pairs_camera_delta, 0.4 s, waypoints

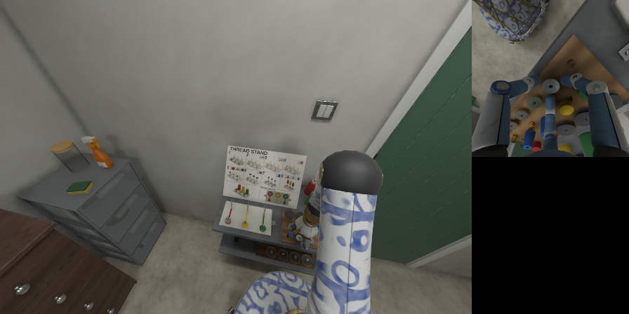R 298 374 731, -1 77 64, 4 -64 77, 37, tips 0 -27 146, 23 14 146, -23 13 146. Base. Camera 784, 0 -76 -65

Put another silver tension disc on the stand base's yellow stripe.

position x=+0 y=+2 z=+3 rotation rx=+0.2 ry=+0.0 rz=+0.0 grip=-6 thumb thumb_x=+0 thumb_y=+4 thumb_z=+0 index index_x=-4 index_y=-2 index_z=+0 middle middle_x=+3 middle_y=-1 middle_z=+0 | base forward=+0 left=+0 turn_left=+0.0
